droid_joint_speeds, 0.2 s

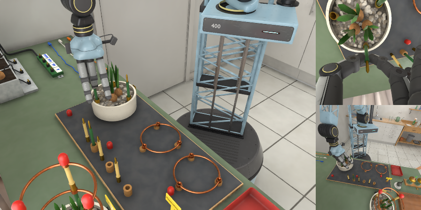R joints 51 37 12 109 -7 34 -76, 541 -415 169, 5 3 -100, 77 63 6, 3, tips 0 -18 175, 30 107 171, 0 8 178, -30 102 174. Torso joints 561. Camera 1207 55 684, -74 -26 -62, -32 95 -1

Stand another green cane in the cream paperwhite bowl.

[-0.01, 0.08, -0.02, 0.01, -0.02, -0.10, 0.01, 1.00, 0.000, 0.000, 0.000, 0.000, 0.000, 0.000, 0.000, 0.000, 0.000, 0.000, 0.000, 0.000, 0.000]
